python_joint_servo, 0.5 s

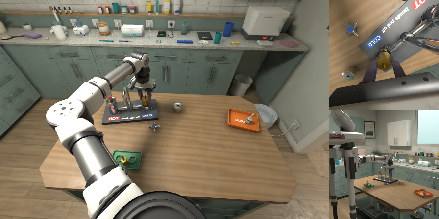R joints -44 92 89 78 88 91 -10, 841 50 948, 0 -1 -100, 40 92 -1, 39. Torso joints 669. Base. Head -4 46. Camera 250 -6 1462, 70 -5 -72, -8 -100 0
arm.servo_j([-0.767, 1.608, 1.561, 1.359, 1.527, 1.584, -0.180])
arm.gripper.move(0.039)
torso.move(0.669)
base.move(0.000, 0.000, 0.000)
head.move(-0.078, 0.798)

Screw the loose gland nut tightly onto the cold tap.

arm.servo_j([-0.766, 1.604, 1.547, 1.358, 1.538, 1.594, 0.913])
arm.gripper.move(0.029)
torso.move(0.666)
